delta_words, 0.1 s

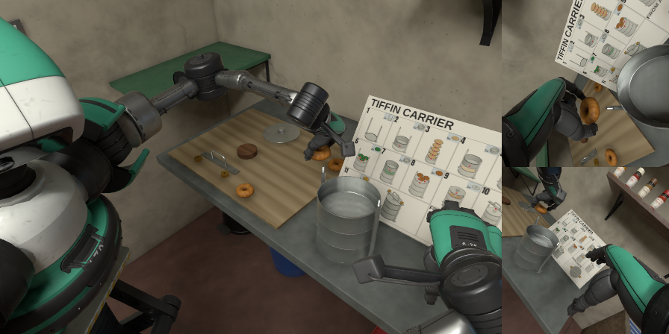R 221 428 320, 14 92 36, 34 -39 86, 96, tips 15 -12 123, 21 106 124, 4 106 125, -13 107 122, -28 104 102. L 112 474 673, -26 91 34, -79 0 -61, 33, tips 15 -13 124, 15 -78 125, 7 -44 64, -10 -41 58, -21 -41 53. Base. Camera 706, -6 60 80, 99 10 0

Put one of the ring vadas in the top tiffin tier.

R right 0t500500500i500500500r500500500 L right 23 down 8 near 45 tipaway 0 close 15t501493500i501508499m500500500r500500500l500501501 B500500500
